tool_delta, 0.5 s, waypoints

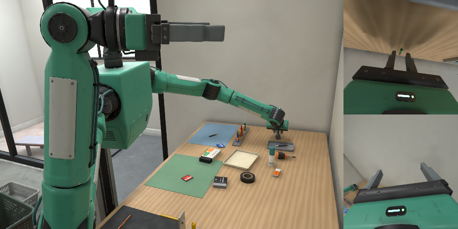R 56 7 432, 100 7 3, 3 5 -100, 110. L 588 612 1458, 34 67 66, -89 0 45, 28. Base. Camera 641, -2 31 95, 100 6 0

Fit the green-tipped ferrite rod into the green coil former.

R500500500500500500500 L499500521500500500500 B500500500
